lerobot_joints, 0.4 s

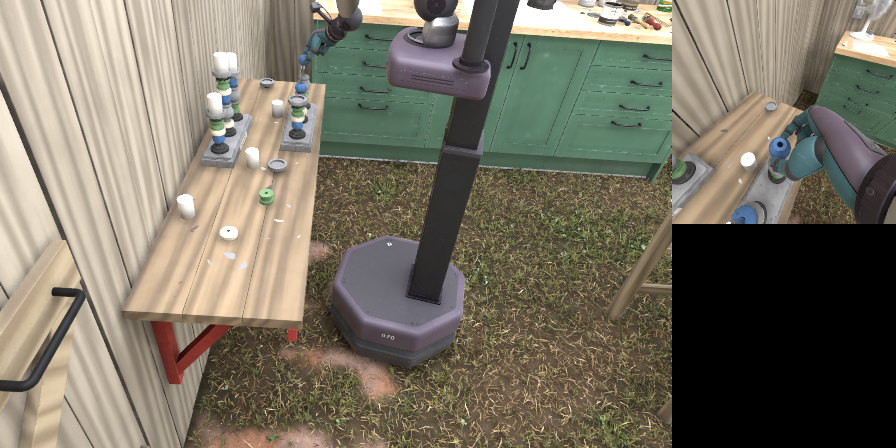R joints -6 54 -31 130 -6 -44 81, 468 -166 1015, 49 21 -85, 39 -92 0, 19, tips 15 23 124, 15 69 125, 7 45 62, -10 43 56, -22 42 51. Torso joints 879. Base. Camera -2 1367 1625, 16 -75 -64, -97 -25 6
{"j1.pos": -6.4, "j2.pos": 53.7, "j3.pos": -31.0, "j4.pos": 130.3, "j5.pos": -5.8, "j6.pos": -44.1, "j7.pos": 80.6, "grip.pos": 20, "thumb_x.pos": 15.4, "thumb_y.pos": 23.0, "thumb_z.pos": 124.4, "index_x.pos": 15.4, "index_y.pos": 68.9, "index_z.pos": 125.0, "middle_x.pos": 6.7, "middle_y.pos": 45.4, "middle_z.pos": 62.3, "ring_x.pos": -10.0, "ring_y.pos": 43.1, "ring_z.pos": 55.7, "little_x.pos": -21.7, "little_y.pos": 41.5, "little_z.pos": 50.9, "t1.pos": 879.3, "forward.pos": 0.0, "left.pos": 0.0, "turn_left.pos": 0.0}

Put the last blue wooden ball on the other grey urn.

{"j1.pos": -5.5, "j2.pos": 58.5, "j3.pos": -29.5, "j4.pos": 128.4, "j5.pos": -3.8, "j6.pos": -46.8, "j7.pos": 80.7, "grip.pos": 4, "thumb_x.pos": 16.8, "thumb_y.pos": 38.0, "thumb_z.pos": 121.3, "index_x.pos": 17.2, "index_y.pos": 54.4, "index_z.pos": 121.4, "middle_x.pos": 6.7, "middle_y.pos": 44.6, "middle_z.pos": 62.8, "ring_x.pos": -10.1, "ring_y.pos": 43.4, "ring_z.pos": 55.5, "little_x.pos": -21.0, "little_y.pos": 40.7, "little_z.pos": 51.7, "t1.pos": 879.3, "forward.pos": 0.2, "left.pos": 0.0, "turn_left.pos": 0.0}
